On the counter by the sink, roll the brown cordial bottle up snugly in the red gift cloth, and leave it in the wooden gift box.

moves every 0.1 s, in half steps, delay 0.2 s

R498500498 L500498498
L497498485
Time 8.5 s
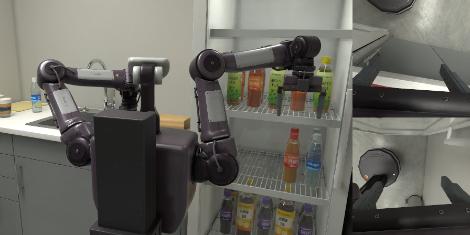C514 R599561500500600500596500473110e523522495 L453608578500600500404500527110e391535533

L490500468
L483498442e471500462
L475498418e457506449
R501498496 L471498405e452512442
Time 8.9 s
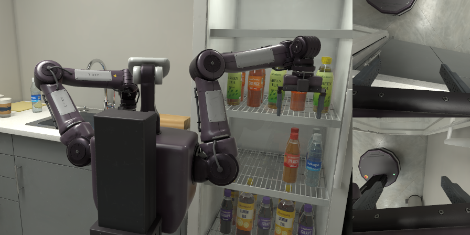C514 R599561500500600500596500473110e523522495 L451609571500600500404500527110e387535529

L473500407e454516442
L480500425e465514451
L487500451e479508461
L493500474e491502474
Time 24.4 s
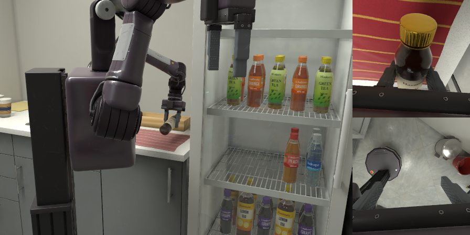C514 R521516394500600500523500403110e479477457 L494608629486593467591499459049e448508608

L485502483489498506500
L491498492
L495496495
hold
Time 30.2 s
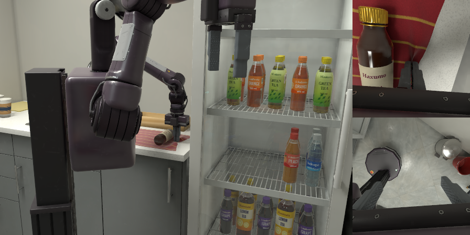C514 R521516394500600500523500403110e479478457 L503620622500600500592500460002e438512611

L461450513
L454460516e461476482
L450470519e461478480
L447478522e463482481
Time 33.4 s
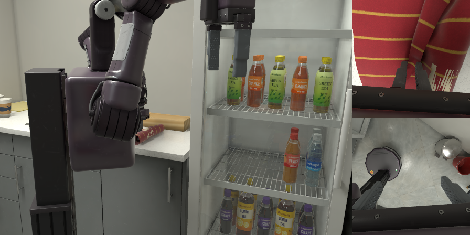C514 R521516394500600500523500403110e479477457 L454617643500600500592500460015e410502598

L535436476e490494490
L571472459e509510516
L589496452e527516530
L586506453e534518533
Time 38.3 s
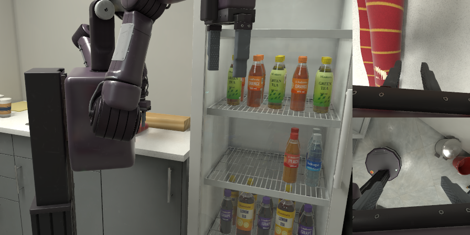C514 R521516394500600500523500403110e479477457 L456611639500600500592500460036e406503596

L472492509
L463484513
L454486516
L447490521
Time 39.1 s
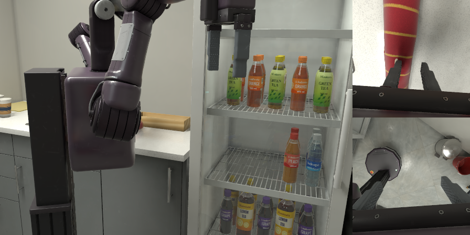C514 R521516394500600500523500403110e479477457 L440610647500600500592500460035e403501592

L456512516
L459504515
L456492516
L450492519
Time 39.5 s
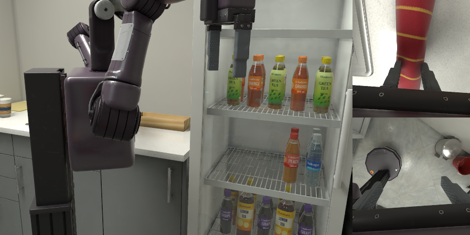C514 R521516394500600500523500403110e479477457 L429612651500600500592500460036e402501591

L447496521
L450498519
L458498516
L474484509
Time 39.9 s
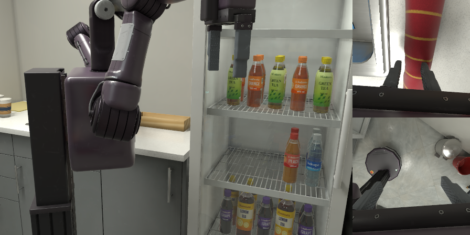C514 R521516394500600500523500403110e479477457 L419610656500600500592500460035e402501591

L491470502502500500540
L516468493502500500540
L533478488500500500540
L529488489500500500540
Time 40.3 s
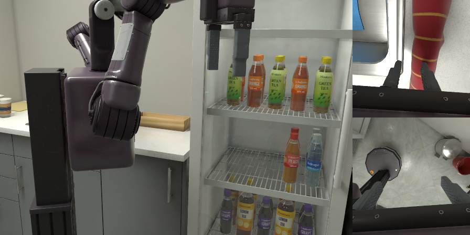C514 R521516394500600500523500403110e479477457 L415607658500600500592500460036e402499589

L520496494500500500540
L509498498500500500530
hold
hold
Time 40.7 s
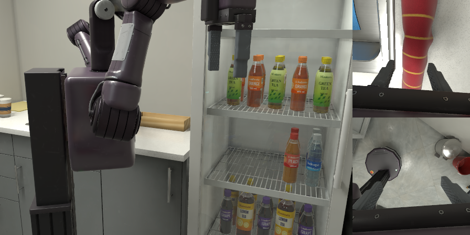C514 R521516394500600500523500403110e479477457 L421605656500600500592500460075e403498589

hold
hold
hold
hold
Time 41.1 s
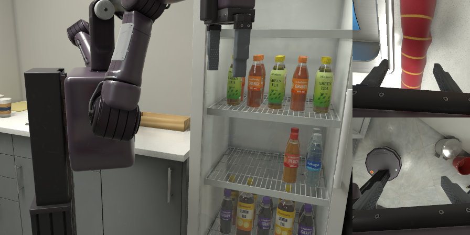C514 R521516394500600500523500403110e479477457 L421605656500600500592500460084e403498589

hold
L503518494
L506540491500498500500
L503550493
L501550496500498500460
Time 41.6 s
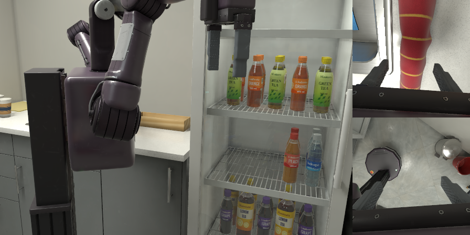C514 R521516394500600500523500403110e479477457 L422609655500600500592500461084e403500591

L498544498500498500460
L498534498500500500460
L498516498
hold
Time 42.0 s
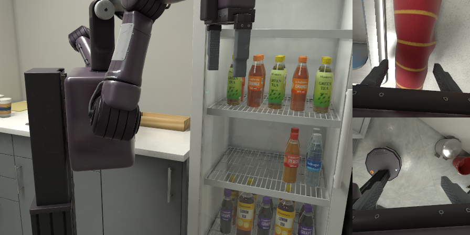C514 R521516394500600500523500403110e479477457 L422619655500600499592500462084e403505595

L498498498502500500460
L498498498500500500460
L498498498500500500490
L498498498500500500490
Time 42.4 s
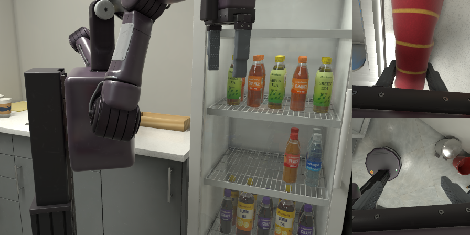C514 R521516394500600500523500403110e479477457 L422620655500600500592500461051e403505595

L498498498500500500490
hold
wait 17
L498478498500494500500
L498452498500486500500
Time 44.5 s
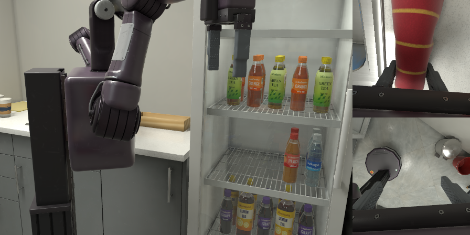C514 R521516394500600500523500403110e479477457 L422620655500600500592500461051e403505595

L500424498502478500500
L502406498500470500500e495474471
L513414505500466500500
L528438513500466500500
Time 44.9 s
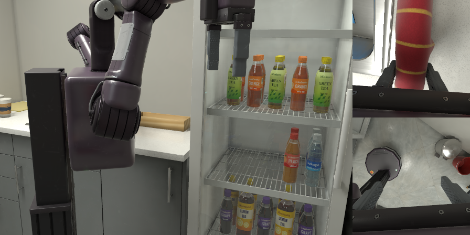C514 R521516394500600500523500403110e479477457 L422606656500600500597500477051e402500590

L542468524498466500500
L553490532498464500500
L557498533500464500500
L555496531502464500500
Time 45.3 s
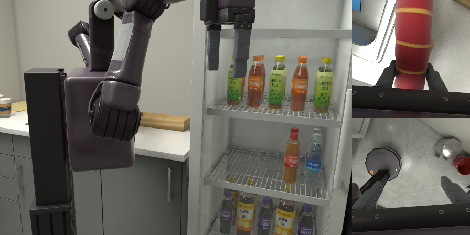C514 R521516394500600500523500403110e479478457 L431598661500600499600500504051e406501593

L554494529502464500500
L556494529502466498500
L557496531500466498500
L555496531500466500500
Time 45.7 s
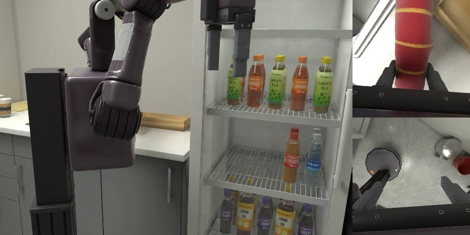C514 R521516394500600500523500403110e479477457 L444598668500600500595500531051e413506602

L555496531500464500500
L555494531502464500500
L555494531502464500500
L555494531502466500500
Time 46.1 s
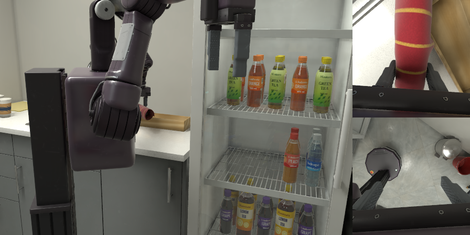C514 R521516394500600500523500403110e479477457 L457598676500600499583501556051e424512609

L555496531500466498500
L555496531500464498500
L555496531500464500500
L556494529502466500500
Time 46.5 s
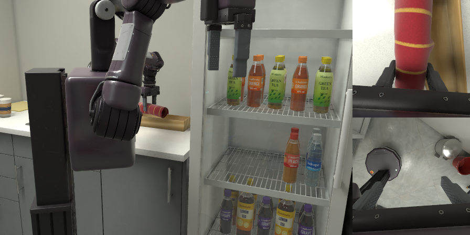C514 R521516394500600500523500403110e479477457 L469598684500600499565500576051e441517613

L554494527502468500500
L548496525500470500500
L534496517500478500500e549536497
L519496508500486498500e521516498
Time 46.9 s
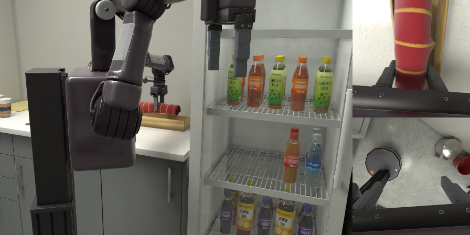C514 R521516394500600500523500403110e479477457 L482598691500600500543501590051e459526613

L506492501502492498500
hold
L497494495
hold
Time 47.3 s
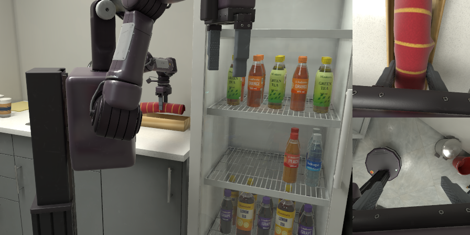C514 R520516394500600500523500403110e479477457 L485598693500600500537500593051e462527613

hold
hold
hold
L495494493
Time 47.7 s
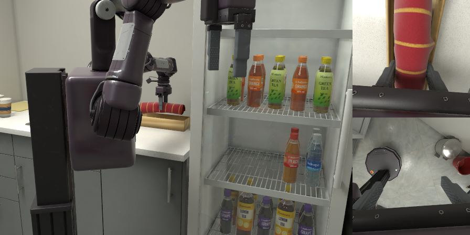C514 R521516394500600500523500403110e479477457 L485598693500600500537500593051e462527613

hold
hold
L497494495500500500500
hold
hold
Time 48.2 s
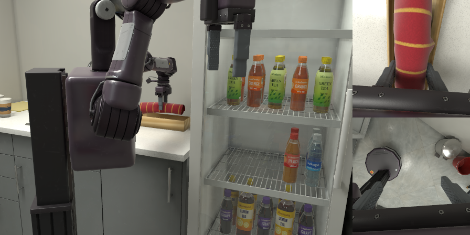C514 R521516394500600500523500403110e479477457 L484598693500600500537500593051e461527613

hold
L497518495
L497542493e489508506
L495556495e484506507
L497556495e491514506
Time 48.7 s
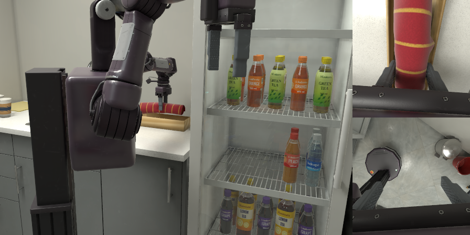C514 R521516394500600500523500403110e479477457 L484602693500600500537500593051e460528614

L497550495e497522507
L499536496e501518504
L499524496e502512502
L497520493500500500511e502512502
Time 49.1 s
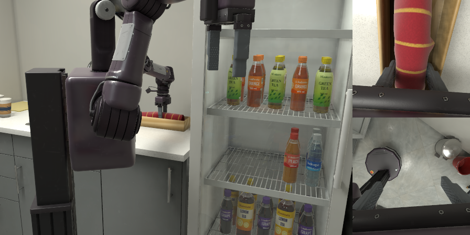C514 R521516394500600500523500403110e479477457 L484614693500600500537500593051e458530615

L499510496e504508501
Le504506501
L499498496
hold
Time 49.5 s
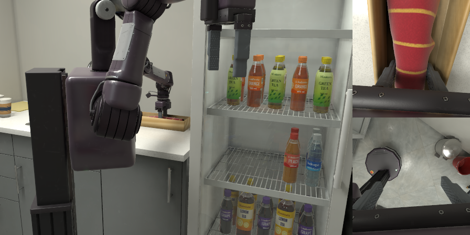C514 R521516394500600500523500403110e479477457 L484618692500600500537500593051e458531615

hold
hold
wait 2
L497480495
L497462495
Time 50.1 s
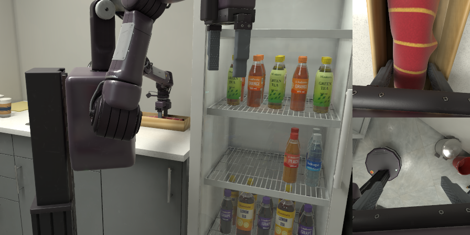C514 R521516394500600500523500403110e479477457 L484619692500600500537500593062e458532615

L499448496
L497438495
L496420497
L497408493500500500527
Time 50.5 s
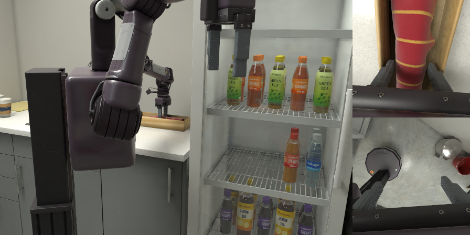C514 R521516394500600500523500403110e479477457 L484610692500600500537500593062e458526614

L494406477
L489410459
L484422444
L481438437
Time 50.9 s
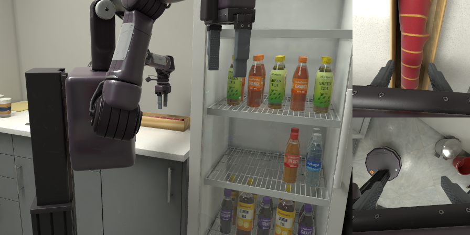C514 R521516394500600500523500403110e479477457 L484591690500600500537500593062e456514609

L485458450
L490474468
L495490483
hold
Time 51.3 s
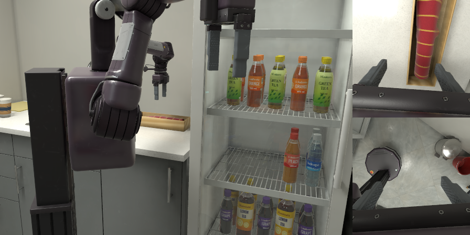C514 R520516393500600500523500403110e479477457 L481579679500600500537500593089e449503604

hold
hold
hold
hold
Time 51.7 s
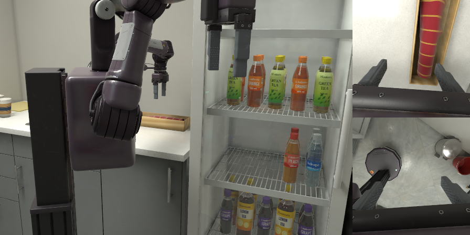C514 R521516394500600500523500403110e479477457 L481579678500600500537500593089e448503604

hold
hold
hold
hold
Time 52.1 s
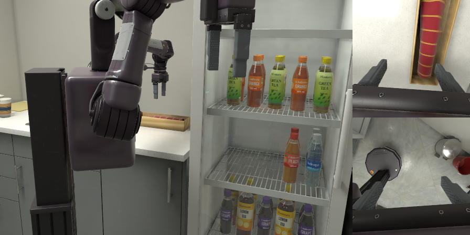C514 R521516394500600500523500403110e479477457 L480579678500600500537500593089e449503604

hold
hold
hold
hold
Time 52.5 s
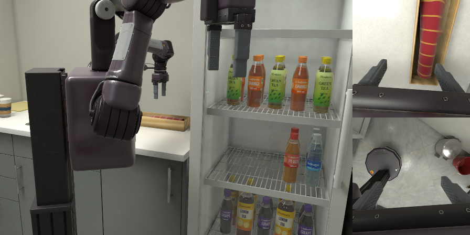C514 R521516394500600500523500403110e479477457 L480579678500600500537500593089e448503604

hold
hold
hold
hold
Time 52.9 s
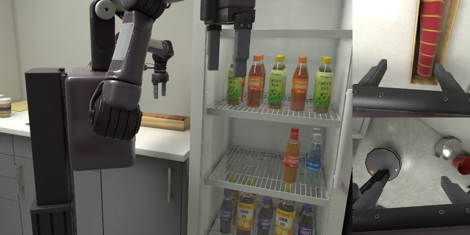C514 R521516394500600500523500403110e479477457 L480579678500600500537500593089e448503604

done
